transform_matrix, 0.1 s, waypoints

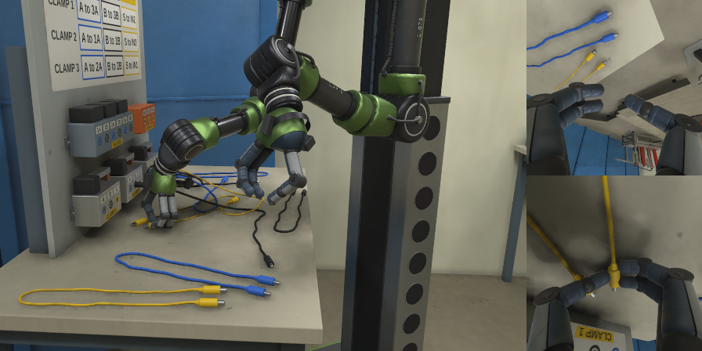R 541 -82 2, 19 6 -98, -27 96 0, 8, tips 0 -13 127, 12 13 129, -12 12 130. L 464 346 182, 34 7 -94, -27 96 -3, 26, tips 0 22 130, 12 -21 131, -12 -21 131. Base. Camera 778 987 405, -43 -87 -25, -90 44 1
right matrix: -0.943 -0.271 0.192 0.541 -0.265 0.962 0.059 -0.082 -0.201 0.005 -0.980 0.002; gripper: 0.008; thumb: 0.000 -0.013 0.127; index: 0.012 0.013 0.129; middle: -0.012 0.012 0.130
left matrix: -0.899 -0.272 0.342 0.464 -0.264 0.962 0.071 0.346 -0.349 -0.027 -0.937 0.182; gripper: 0.026; thumb: 0.000 0.022 0.130; index: 0.012 -0.021 0.131; middle: -0.012 -0.021 0.131
base: 0.000 0.000 0.000

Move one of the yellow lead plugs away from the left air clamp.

right matrix: -0.944 -0.272 0.189 0.527 -0.266 0.962 0.053 -0.064 -0.196 0.000 -0.981 0.032; gripper: 0.000; thumb: 0.000 -0.007 0.125; index: 0.012 0.007 0.127; middle: -0.012 0.006 0.127
left matrix: -0.901 -0.272 0.337 0.464 -0.266 0.962 0.066 0.345 -0.342 -0.030 -0.939 0.181
